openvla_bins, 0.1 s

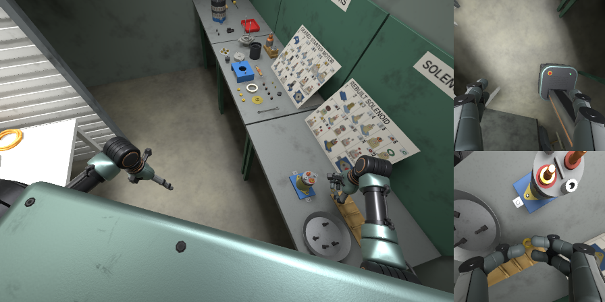R 446 165 776, 1 48 88, 20 -86 47, 7, tips 0 -15 129, 12 10 131, -12 9 130. L -288 122 717, 0 50 87, 97 21 -12, 126, tips 0 75 145, 12 -74 147, -12 -74 147. Base. Camera 1660, 0 -50 -86

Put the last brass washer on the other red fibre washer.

114 114 127 128 132 134 9 128 128 128 128 128 128 128 128 128 128 128 128 128 128 128 255 128 128 128 128 128 128 128 128 128 128 128 128
